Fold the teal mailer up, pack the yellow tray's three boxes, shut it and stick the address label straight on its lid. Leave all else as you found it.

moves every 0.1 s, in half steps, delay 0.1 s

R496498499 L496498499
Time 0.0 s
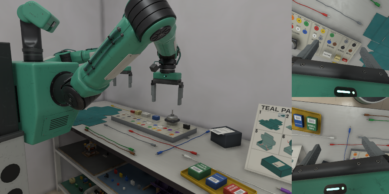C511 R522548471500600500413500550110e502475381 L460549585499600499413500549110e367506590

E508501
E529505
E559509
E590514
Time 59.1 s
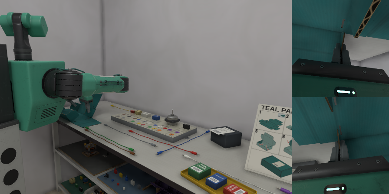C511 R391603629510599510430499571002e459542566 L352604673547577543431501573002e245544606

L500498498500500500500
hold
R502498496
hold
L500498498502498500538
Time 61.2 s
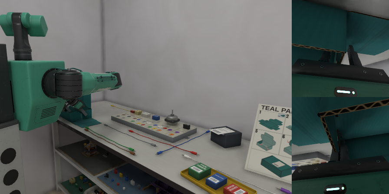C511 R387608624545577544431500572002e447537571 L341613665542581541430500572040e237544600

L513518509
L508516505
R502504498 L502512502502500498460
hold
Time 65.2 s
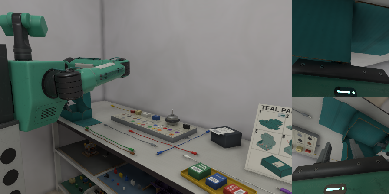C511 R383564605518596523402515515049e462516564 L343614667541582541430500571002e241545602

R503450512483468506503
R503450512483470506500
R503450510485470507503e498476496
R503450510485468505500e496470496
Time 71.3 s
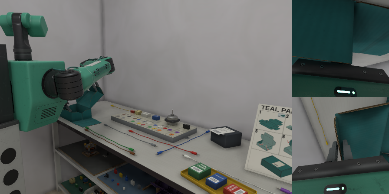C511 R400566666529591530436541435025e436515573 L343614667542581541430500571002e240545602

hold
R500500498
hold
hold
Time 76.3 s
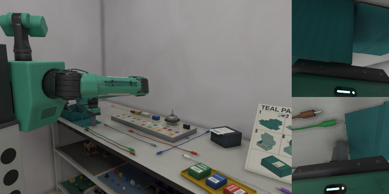C511 R411616589500600500430500571000e489542543 L343614667542581541430500572002e240546602

R493498505
R493500505
R493500505
R493498505
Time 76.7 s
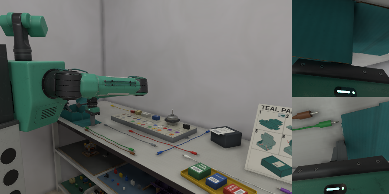C511 R409616591500600500430500571000e488542545 L343614667542581541430500572002e240546602

R495498506
R493498507
R491498509
R500500498 L500500498500500500500
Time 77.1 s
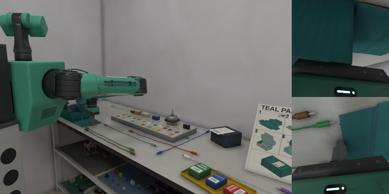C511 R408616591500600500430501571000e487542546 L343614667542581541430500572002e240545602

hold
hold
hold
R502498498500500500500
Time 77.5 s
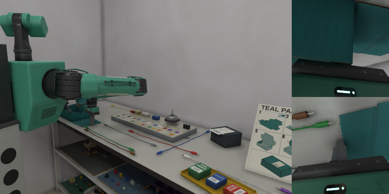C511 R408616591500600500430500571000e487542546 L343614667541582540430500571002e240545602

R502498498
R500498500 L502500498
R496500502 L502502498
R494498503 L502504498
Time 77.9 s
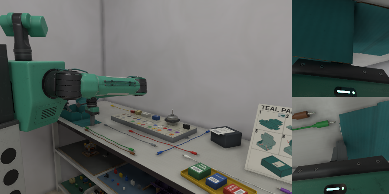C511 R408616592500600500430500571000e487542546 L343614667542582540430500572002e240545602

R494492503
R494480503
R494466503
R491454505
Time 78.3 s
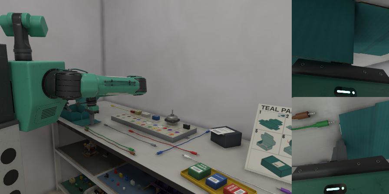C511 R408612592501600499430501571000e487540547 L343614667542582540430500572002e240545602

R489448509
R485448513
R482452516
R482456516e487474515
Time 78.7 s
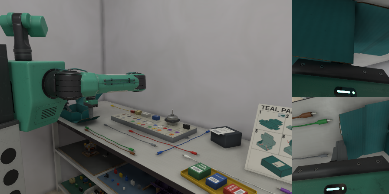C511 R405602594500600499430501571000e486536548 L343614667541582540430500572002e240545602

R484466517
R493482505
R518510480
R536536461
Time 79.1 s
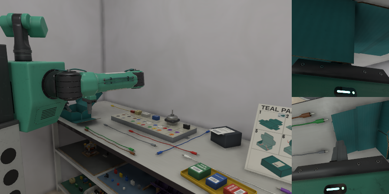C511 R404598595500600500430500571000e485533549 L343614667541582540430500571002e240546602

R534554465
R520562480
R507564493
R498554500e491524505
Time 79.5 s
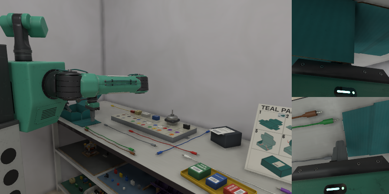C511 R409611590500600500430500571000e489540544 L343614667541582540430500571002e240546602

R496532504
R493512505
R493504505
R493496505504500502500
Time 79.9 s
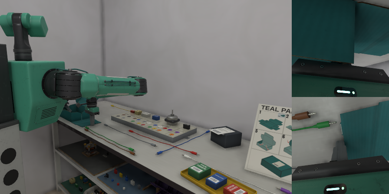C511 R408616591500600500430500571000e487542546 L343614667541582540430500571002e240545602

R496486504511500511500
R496478504518500520500
R496470504524500524500
R493464505528500527500
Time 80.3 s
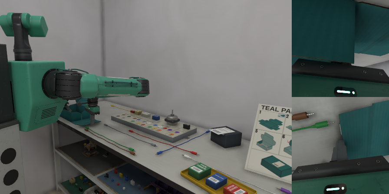C511 R408613592491599509431487571000e491543542 L343614667541582540430500571002e240545602

R491462507528500527500
R489464509526500527500
R487468511526500527500
R483472514526500525500e522516462
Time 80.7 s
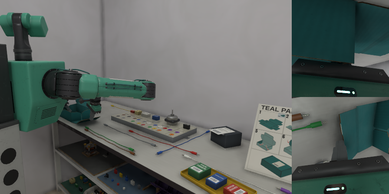C511 R406606594472592528436460565000e499545530 L343614667541582540430500572002e240545602

R474476522524500522500e508516481
R467480529518500518500
R467480533
R467476533504500504520
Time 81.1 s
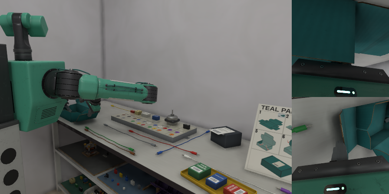C511 R399600600459581542443442558000e500549528 L343614667541582540430500572002e240545602

R469470531
R467468529500500500535
R462476537
R462486539500500500530e463490549
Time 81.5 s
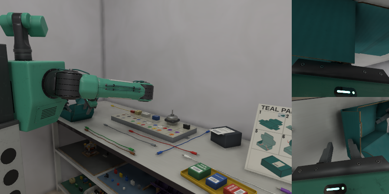C511 R393595606459581542444441558045e496548534 L343614667541582540430500572002e240545602

R462498537498500498500
R462506537496500496510
R464514537496500496500
R464518535496500496487
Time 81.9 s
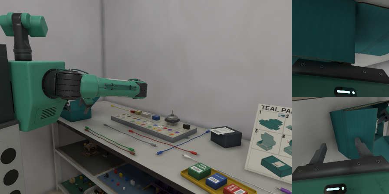C511 R384595615460582540442443559075e487546545 L343614667541582540430500571002e240545602

R467518533496500496500
R473514530495500491485e454494540
R484518523492500479500e447478545
R492520517491500467496e443468547
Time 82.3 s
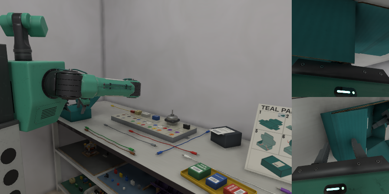C511 R378598622466586537439450561058e478547553 L343614667541582540430500571002e240545602

R499522512492502463500e441464545
R505524507492504463494
R512528505492504463500
R516532506494506463494
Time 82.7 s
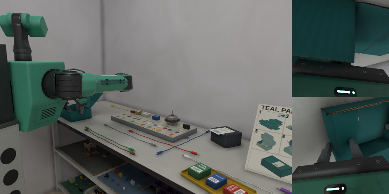C511 R377602625490594532430471565048e466539563 L343614667541582540430500571002e240546602

R518536504496508463500
R518540506498508462494
R520534504499508464500
R518528504503506470495
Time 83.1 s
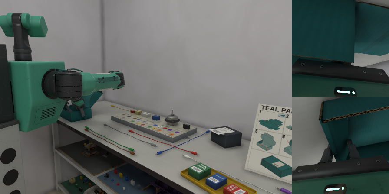C511 R381611626522593528429496570036e450536570 L343614667541582540430500571002e240546602

R514514501504504482500
R514504497505502492500
R519498490505500494500e506490499
R521492486507500495485e510484497
